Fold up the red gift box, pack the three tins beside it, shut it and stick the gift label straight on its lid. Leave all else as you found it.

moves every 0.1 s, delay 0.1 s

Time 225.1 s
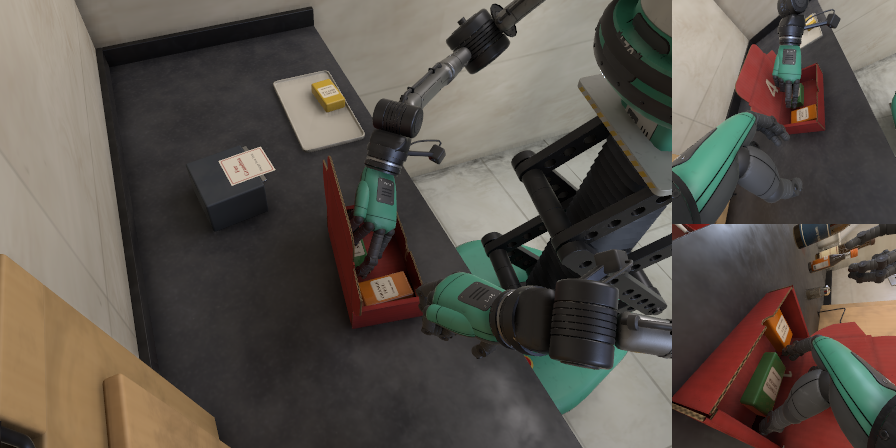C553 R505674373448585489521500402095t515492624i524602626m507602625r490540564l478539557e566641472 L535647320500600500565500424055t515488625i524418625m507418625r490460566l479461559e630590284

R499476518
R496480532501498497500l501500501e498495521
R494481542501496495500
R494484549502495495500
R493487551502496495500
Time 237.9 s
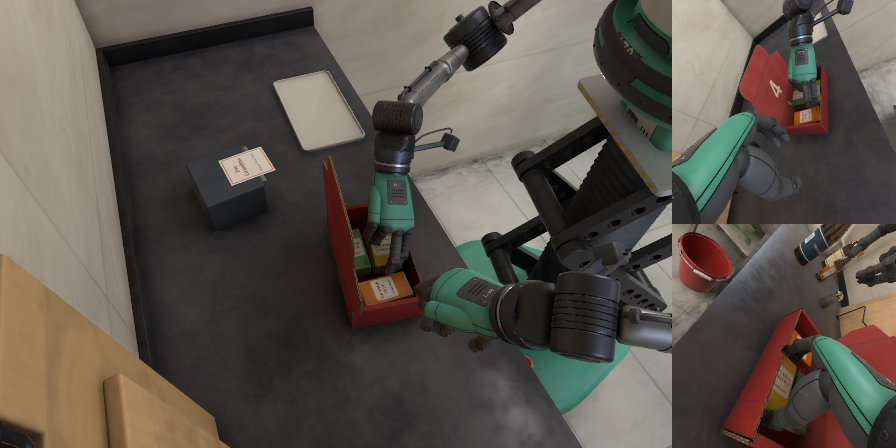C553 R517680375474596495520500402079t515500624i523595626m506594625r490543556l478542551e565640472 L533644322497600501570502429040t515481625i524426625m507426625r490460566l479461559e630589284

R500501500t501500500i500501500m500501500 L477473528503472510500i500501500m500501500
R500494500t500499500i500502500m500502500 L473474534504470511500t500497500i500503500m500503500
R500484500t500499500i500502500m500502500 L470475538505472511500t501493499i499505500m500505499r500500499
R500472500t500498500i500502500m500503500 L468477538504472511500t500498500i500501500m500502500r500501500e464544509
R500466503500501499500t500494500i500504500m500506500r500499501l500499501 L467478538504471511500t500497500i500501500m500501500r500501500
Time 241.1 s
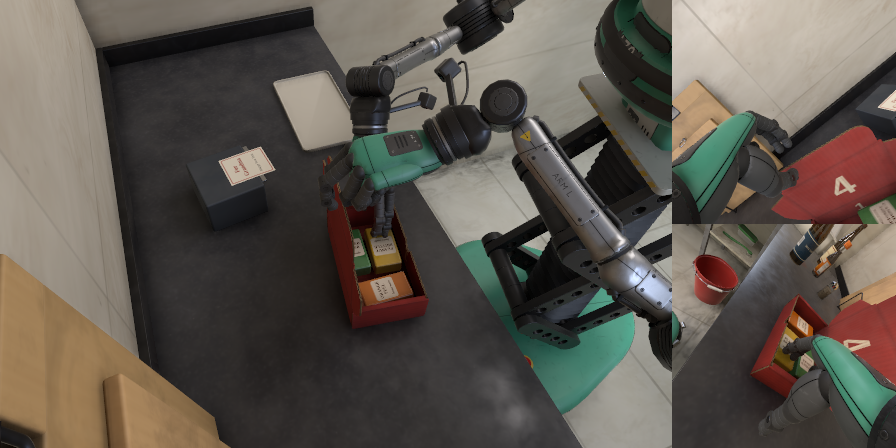C553 R514677394489599496518498402096t515491624i524604625m506602625r490540566l479539559e565638482 L501629357461592492590540519029t515475624i524431625m507431625r490460566l479461560e596624304

L499517499
R500506500503501499500 L499511500t500495500i500504500m500505500
hold
Rm499501500 Li500505500m500505500
Lt500496500i500505500m500505500
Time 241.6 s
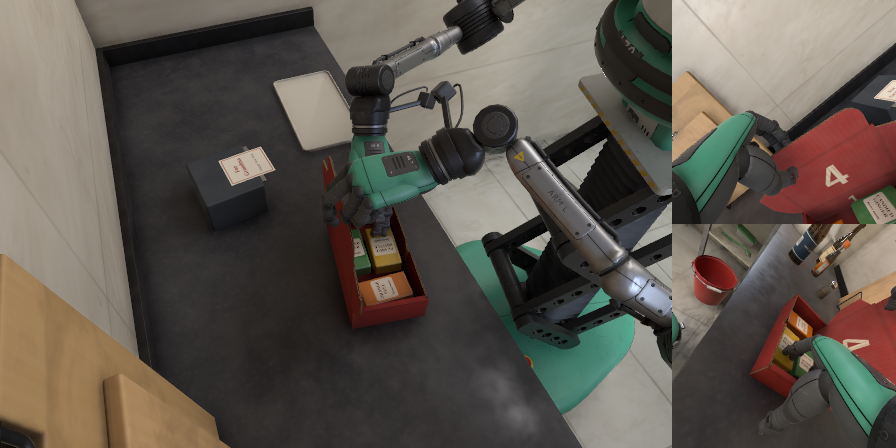C553 R514677394490599496517498401096t515491624i524602625m507602626r490540566l479539559e565638482 L501635357461592492590540519022t515471624i524434625m507435625r490460566l479461560e598625304

Li500505500m500505500
Lt500497500i500505500m500505500
Lt500496500i500505500m500505500
Lt500496500i500505500m500505500
L499501499t500496500i500505500m500505500
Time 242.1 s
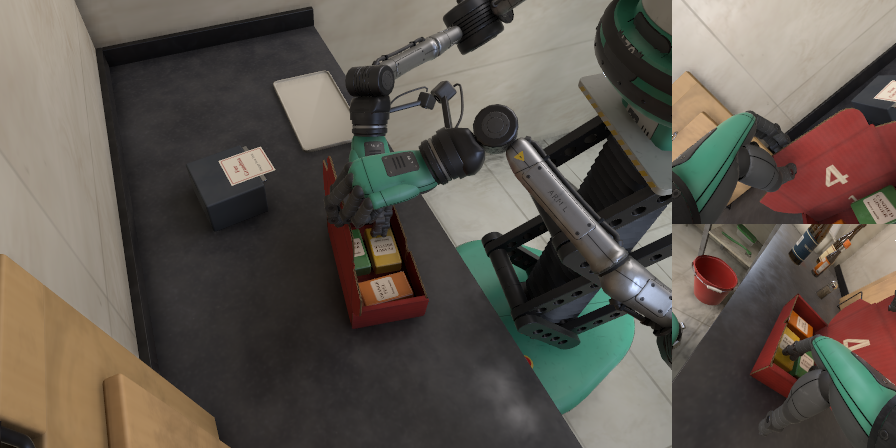C553 R514677394490599496517498401096t515491624i523602625m506602625r490540566l479539559e565638482 L501635357461592492590540519009t515466624i524442625m507442625r490460566l479461560e598625304

Lt500496500i500505500m500505500
Rm499502501 Lt500496500i500505500m500505500
Lt500496500i500504500m500502500
L501501500499500505500t500493498i499504499m499504498l500500499e504499496
Ri501500500 L503502500497500512500t502480491i497510495m499509494r500500497l500500497
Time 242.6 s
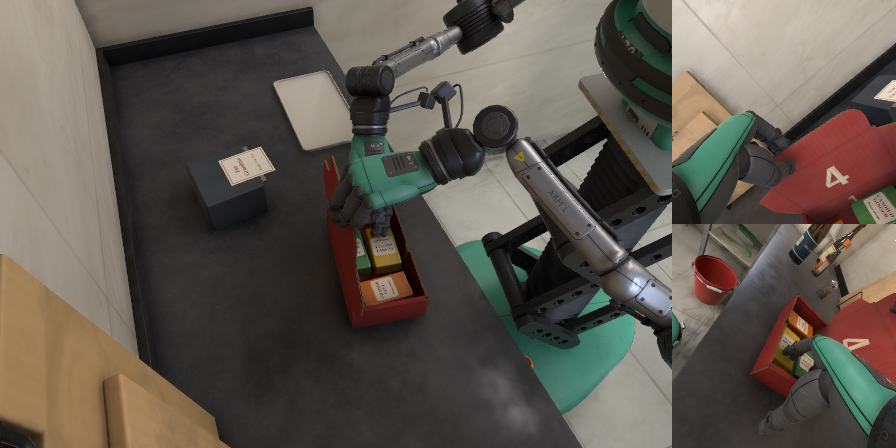C553 R514677394490599496517498401096t515491624i523602625m506602625r490540566l479539559e565638482 L500635357460591492590540519001t515463625i524447626m507447626r490460566l479461560e598625303

L504503500496499519500t504468484i495516492m498515491l501500497
Ri501500499 L504504500495499523500t505466482i496516491m498516490r500500497
L503505500495500525500i497517491m497517490r500500497l501499498
L502506499495500526500i501518492r500500497l501500498
L500509499495500525500i500518492r500500497l500500498e517511504
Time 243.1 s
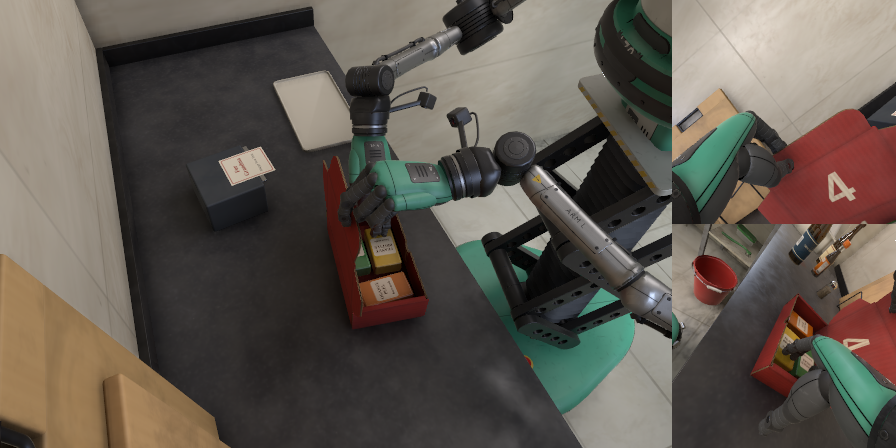C553 R514677394490599496517498401096t515491624i524602625m506603625r490540566l479539559e565638482 L502636357430570486568571515000t515460623i522447625m507448625r490460562l479460556e609631303

Ri499500501 L499512500495500524500t503468483i496517492r500500497l500500498e511511507
Rm500501500 L496514499495500521500
L494517499495500518500r500499497l500499498
L492519499496500515500
Rm501500501 L492520499497500513500
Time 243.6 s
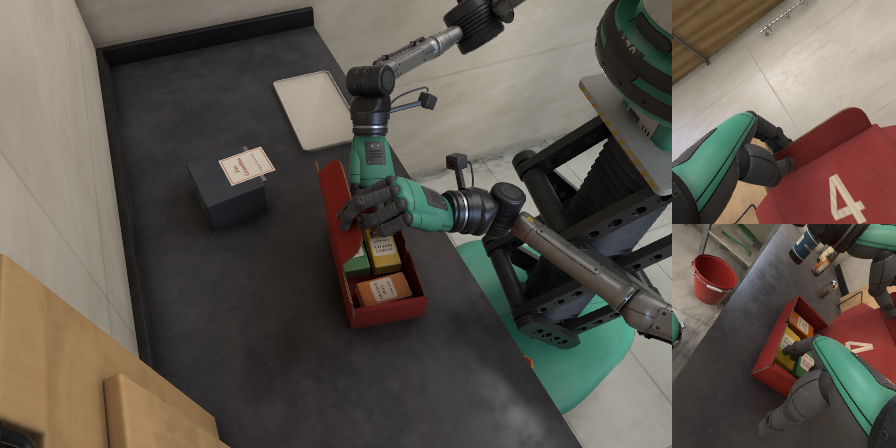C553 R514677394489599496517498401096t515491624i524603625m505603625r490540566l479539559e565638482 L500639356409536481535593508000t516459623i526448625m507447625r491460558l479460553e612636307

Ri500499500 L493519499498500510500m497518489r499499499l500499499
L494517499498500506500
Rm501500501 L497514500499500503500t501483494i496508497m498509496
L501512501t500499500i500500501m501500501r501501500l500501501
Rm501500501 L504512501500500497500t500500499i501498500m501499500
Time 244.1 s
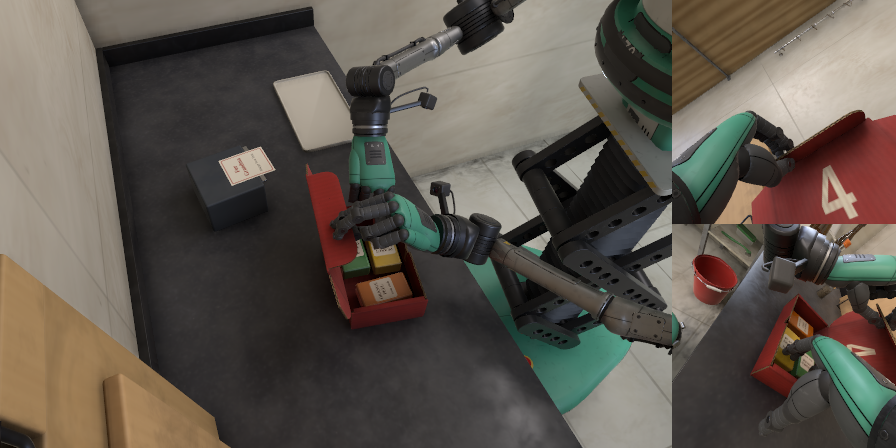C553 R514677394489599496517498401096t515491624i524603625m506603625r490540566l479539559e565638482 L499644356404521480520598505000t516461624i526448625m506448625r490459557l478459552e611639310

L503513500501500495500t501500499m501498500
L499514500501500494500t500501500i500500499m500499499
L495514500501500494500t500502500i499500499m500500499
L492514499501500494500t500509500i499493499m499494498r500501502l500500502
Rm502500500 L490514498501500495500t499515500i497490498m499492497r499499505l501502503
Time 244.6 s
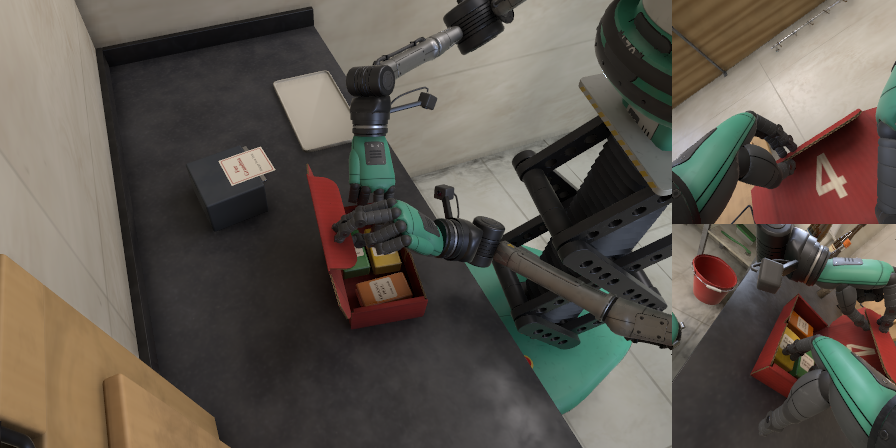C553 R514677394489599496517498401096t515491624i524602625m506603625r490540566l479539559e565638482 L500648356405526481526597506008t516463624i528441627m508439627r491460557l478460553e612639310

L490512498t499512501i497491498m499494497r499500505l501501505
Ri500499501 L492509498t499504501i495495498m498498498r500501504
Rm501499501 L499505499501500497500t500502500i496496498m498498498r500501503l500500503
L507498500501500495500t500507500i495492499m498494498
L513492501501499494500t500513500i496487499m499489498r500500502l500500502
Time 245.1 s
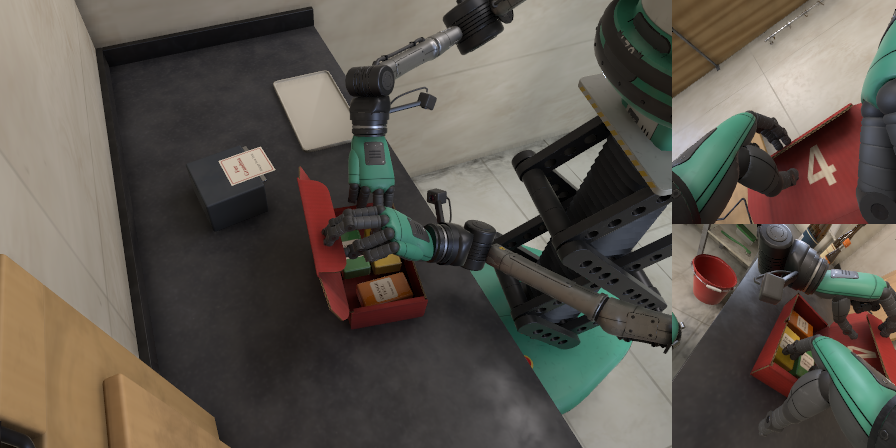C553 R513677394489599496517498401096t515491624i524603625m507603625r490540566l479539559e565638482 L498651357407531482531595506036t515476624i523425624m506424624r490461564l479461558e612639311

L514489501502499492500i497488499m499490499
L513488501503500490500i497492500m500493500r500499501
Ri500498500m501499501 L512486502502500489500i503501502m501499502r500499501
R501501501 L511488502502500488500i504505502m501503502e503490489
R501493500 L509490502503500487500i504506502m501505502
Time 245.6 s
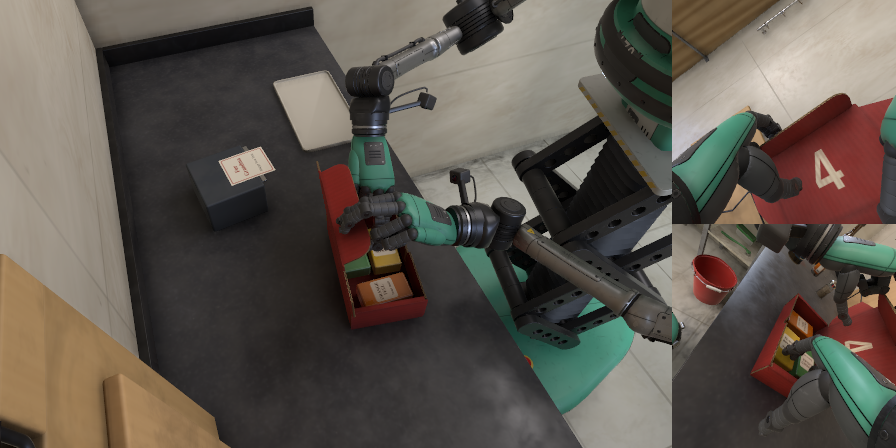C553 R514677394490599496517498401096t515491624i524602625m507603625r490540566l479539559e564638482 L505646358413547482546588510059t515488625i521413624m505414624r490460566l479461560e616635305

R500482501m501498501 L508490502503500486500
R500469502i500501500m500499500 L508490502503500486500
R502467506t500506500i500494500m499496499 L507486501503500486500
R504473510t500512500i500489500m499491499 L506479501504500484500
R505476513499500499500t500512500i500489500m499489500 L503475500503501486500t500504500i500496500m500495500
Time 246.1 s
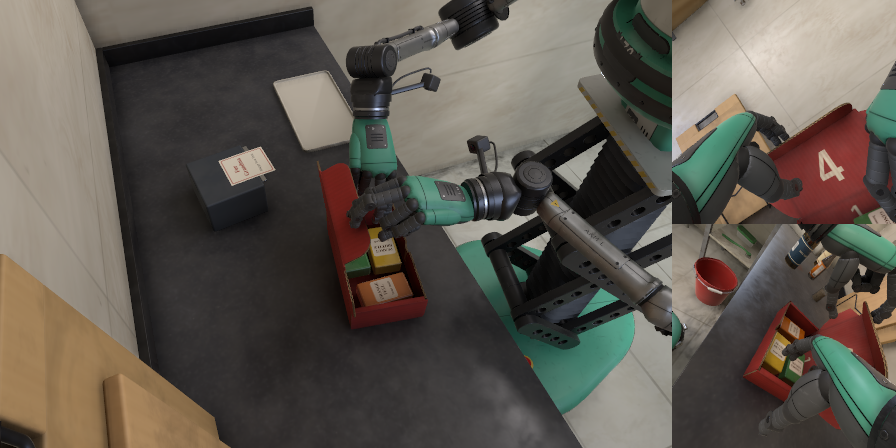C553 R514665396489599498517500401088t515495625i524597626m507599625r490540566l479539559e562635484 L510641358428568486567573514055t515488624i523418626m506418625r490460566l479461560e614631301

R505470514498500498500t500511500i500489500m500488500 L500474497500504493500
R502464511497500497500t500505500i500496500m500489500 L496475493496514500500t500504500
R495463504496500496500t500506500i500496500m500495500 L493476492491529504500m500499500
R490467498496500496500t500505500i500496500m500496500 L493479492489537505500
R488475494497500497500 L495485490490535505500
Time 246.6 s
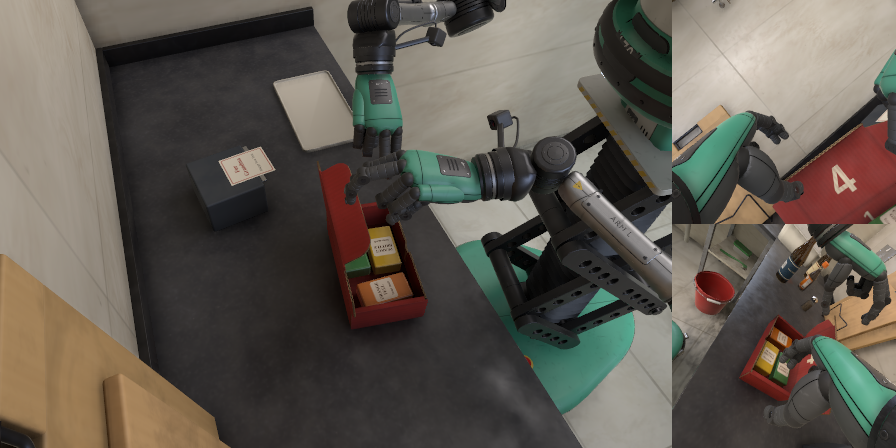C553 R514648400494600493517494402061t515509624i524585626m506584625r490540566l479539559e558631486 L508628357431572499572569488064t515493625i523414626m506414625r490460566l479461560e619613290

R486481493498500497500t500506500m500495500 L495490490491531505500
R486483493497500497500t499500500m500499500 L495493491492529504500
R489488494t500499500 L496495492494523503500
R492493495499500499500t500498500 L497496493497515503500
R494496497499500499500 L498498495498510502500
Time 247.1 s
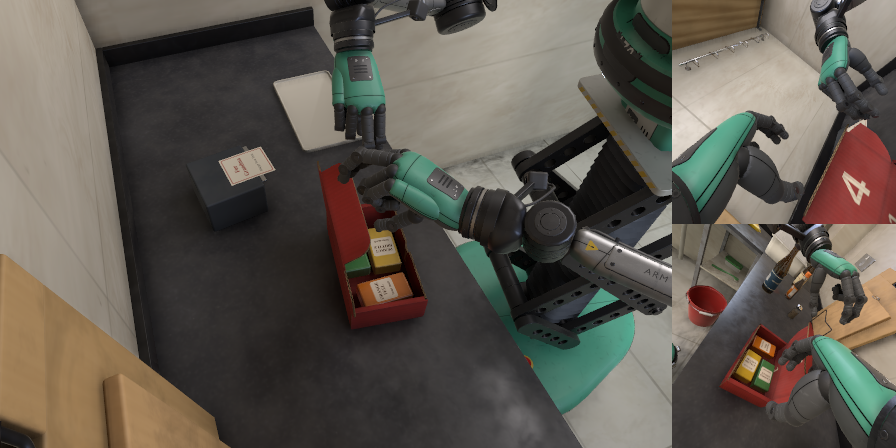C553 R508639397498599489516489402055t515512624i524582626m506581625r490540566l479539559e553626480 L506623353431569523550568447064t515493625i523414626m506414625r490460566l479461560e621595285

R495496497 L498499495497509501500
R494497497 L498499495497509501500
R494497497499500500500 L498500495497509501500
R494497497499500499500 L498501496497509501500
R495496496 L498500496497509501500
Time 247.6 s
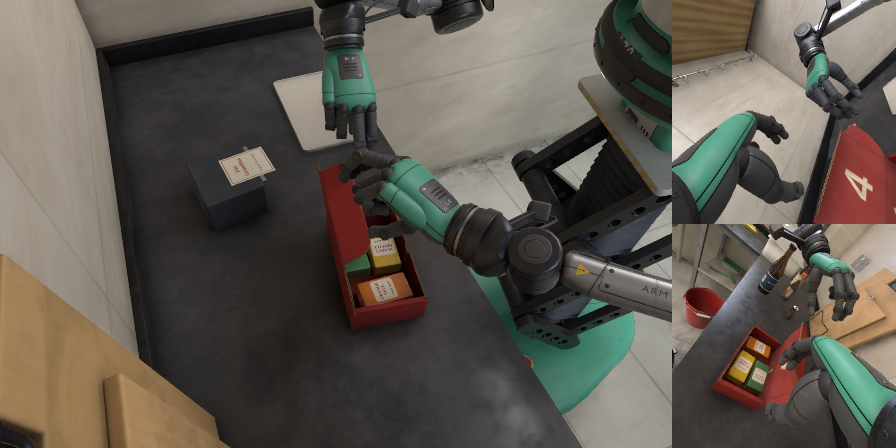C553 R505637395499599487516488402055t515511624i524582626m506582625r490540566l479539559e552625478 L505623351434568531539566436064t515493625i523414626m506414625r490460566l479461560e618588284

R495496496499501499500 L499500496497509501500
R495496497 L499500496497509501500
R490496495499500499500 L497500493496515502500
R480495490497500498500 L494503486491529504500
R471496486496500497500 L493507479488539506500
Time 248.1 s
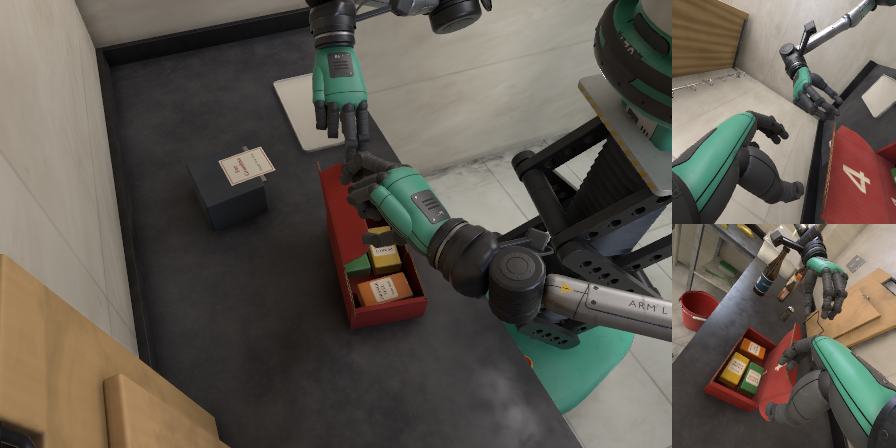C553 R501635392502599486516485402055t515511624i524582626m506582625r490540566l479539559e549621473 L504623348440569541520563425064t515493625i523414626m506414625r490460566l479461560e610587286

R468500486497500497500 L493512477487542506500
R470505488498500498500 L493516479488540506500
R475508491 L494519483490531504500
R480509493 L495521488494520502500
R488507496 L497515493497510501500
